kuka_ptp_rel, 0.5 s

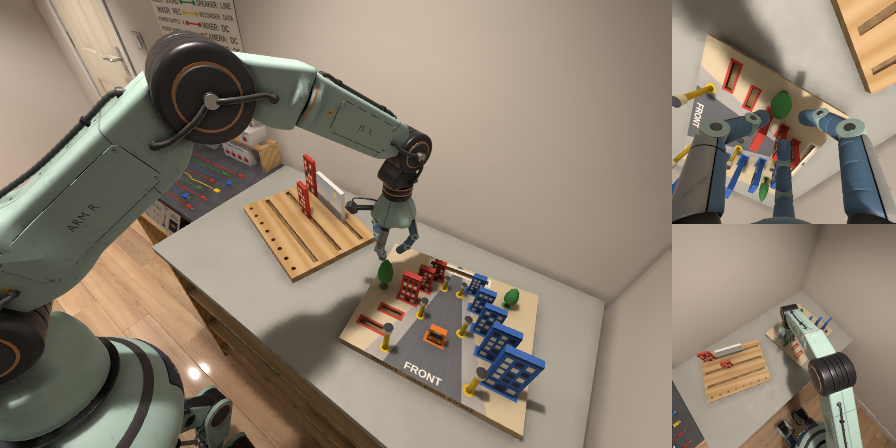R joints 22 46 72 0 60 -29, 548 -234 162, -7 -1 -100, 99 12 -7, 38, tips 0 -27 146, 24 14 146, -24 13 146. Torso joints 302. Base. Camera 98 -451 683, 57 47 -67, 62 -79 -3

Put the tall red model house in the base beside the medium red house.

PTP_REL {A1 0.09, A2 0.19, A3 -0.28, A4 0.05, A5 0.12, A6 -0.12}
GRIP(38.1)
SET_base({forward -0.8, left 78.4, turn_left 0.07})
